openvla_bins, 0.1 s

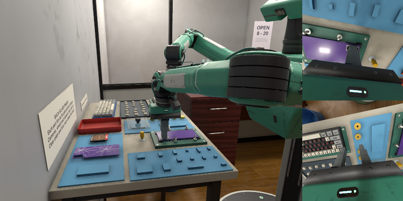R 109 -22 1026, 1 96 27, 15 26 -95, 36. L 50 130 790, 0 96 28, -99 5 -15, 0. Base. Camera 377, -1 -96 -27

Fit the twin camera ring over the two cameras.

124 130 126 128 128 128 77 128 124 127 128 128 128 1 128 128 128
